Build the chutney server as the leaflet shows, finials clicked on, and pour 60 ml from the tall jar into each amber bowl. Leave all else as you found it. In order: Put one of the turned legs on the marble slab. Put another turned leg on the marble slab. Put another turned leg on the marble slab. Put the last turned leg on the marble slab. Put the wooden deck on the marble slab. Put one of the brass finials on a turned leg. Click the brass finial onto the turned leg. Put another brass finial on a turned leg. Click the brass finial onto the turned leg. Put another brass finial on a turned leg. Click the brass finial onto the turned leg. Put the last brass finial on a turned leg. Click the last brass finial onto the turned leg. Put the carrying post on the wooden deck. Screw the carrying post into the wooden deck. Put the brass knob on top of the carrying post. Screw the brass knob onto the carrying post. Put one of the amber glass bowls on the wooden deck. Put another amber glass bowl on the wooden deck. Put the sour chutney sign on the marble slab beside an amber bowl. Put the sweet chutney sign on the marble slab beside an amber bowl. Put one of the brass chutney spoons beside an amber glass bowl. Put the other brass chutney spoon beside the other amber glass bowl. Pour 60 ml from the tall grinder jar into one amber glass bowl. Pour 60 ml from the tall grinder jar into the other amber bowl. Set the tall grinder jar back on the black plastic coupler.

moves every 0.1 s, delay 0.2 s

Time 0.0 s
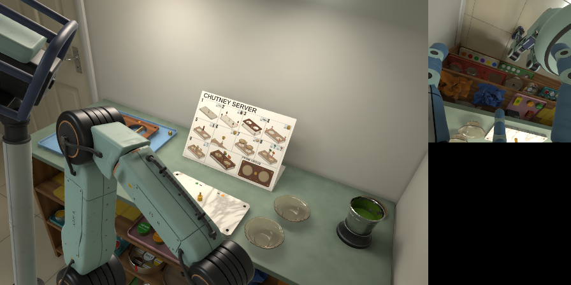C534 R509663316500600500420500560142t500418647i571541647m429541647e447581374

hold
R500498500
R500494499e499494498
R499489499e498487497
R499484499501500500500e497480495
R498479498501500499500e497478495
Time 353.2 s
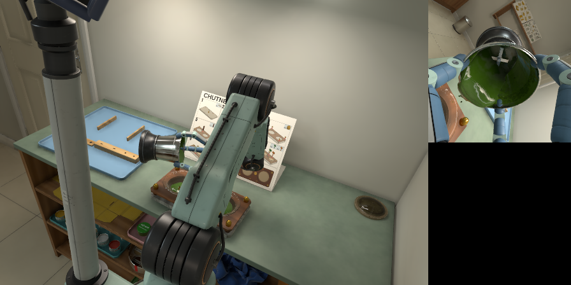C534 R482654465401503511508450586093t500446646i547528647m453527647e526577418

hold
hold
hold
hold
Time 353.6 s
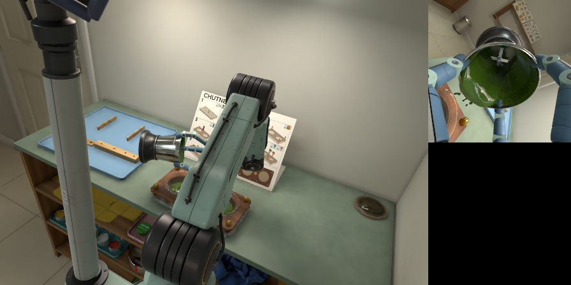C534 R482654465401503511508450586093t500446646i547528647m453527647e526577418

hold
hold
hold
hold
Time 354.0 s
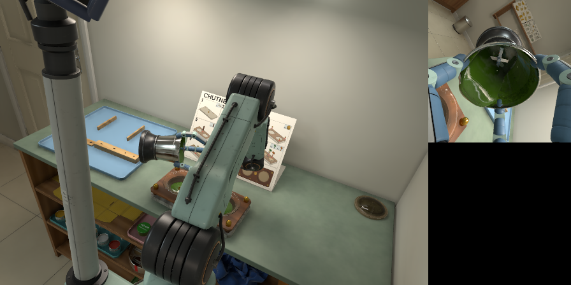C534 R482654465401503511508450586093t500446646i547528647m453527647e526577418

hold
hold
hold
hold
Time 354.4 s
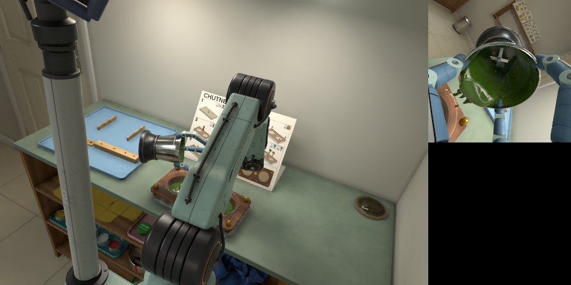C534 R482654465401503511508450586093t500446646i547528647m453527647e526577418

hold
hold
R501497500500500504500
R503496499500500506500
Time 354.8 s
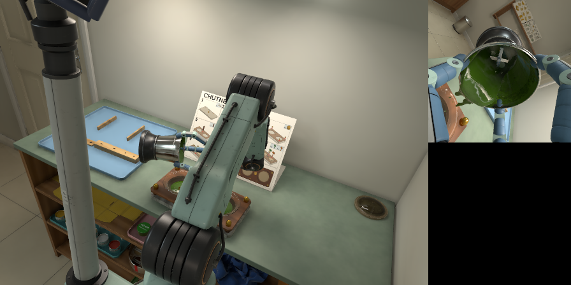C534 R482654465401503511508450586093t500446646i547528647m453527647e526577418

R503497499500500505500
R501498500
hold
hold
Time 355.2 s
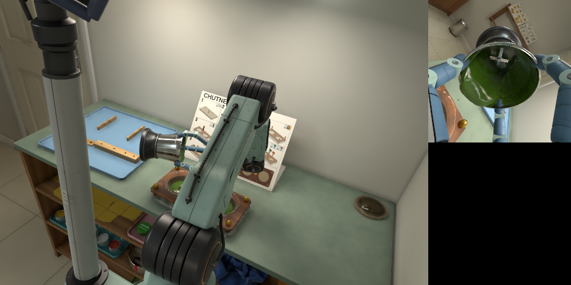C534 R483652465401498511511450586093t500446646i547528647m453527647e527579418

hold
hold
hold
hold
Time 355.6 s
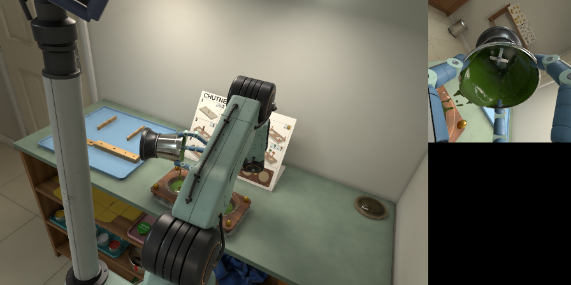C534 R483652465401498511511450586093t500446646i547528647m453527647e527579418

hold
hold
Ri459474486m544478486
hold
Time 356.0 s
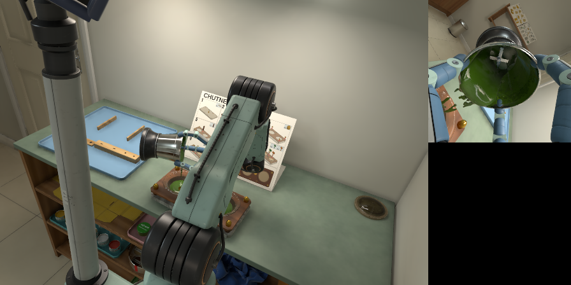C534 R483652465401498511511450586093t500446646i547528647m453527647e527579418

hold
hold
hold
hold
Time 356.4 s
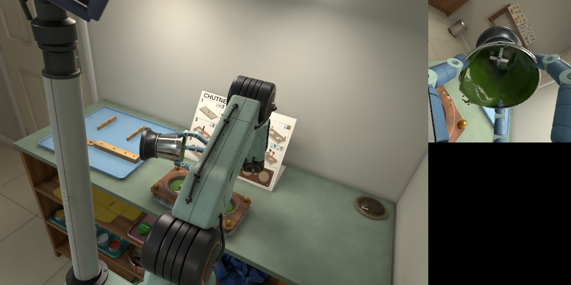C534 R483652465401498511511450586093t500446646i547528647m453528647e527579418

hold
hold
hold
hold
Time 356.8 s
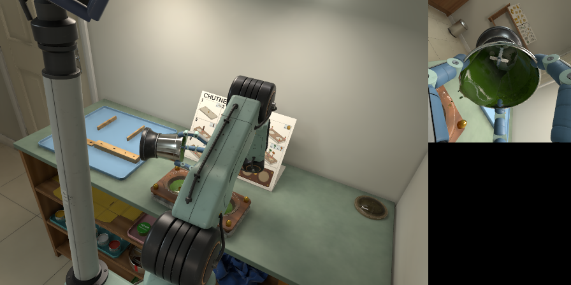C534 R483652465401498511511450586093t500446646i547528647m453528647e527579418

hold
hold
hold
hold
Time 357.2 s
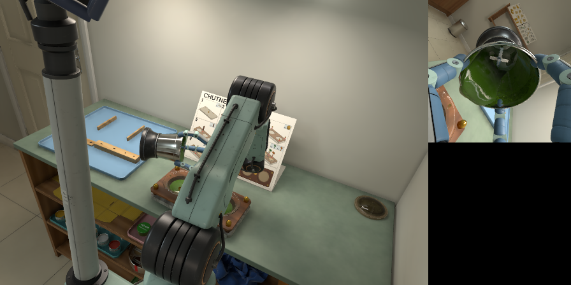C534 R483652465401498511511450586093t500446646i547528647m453528647e527579418

Rm543476486
hold
R501498500501500503500
R502496499501500506500
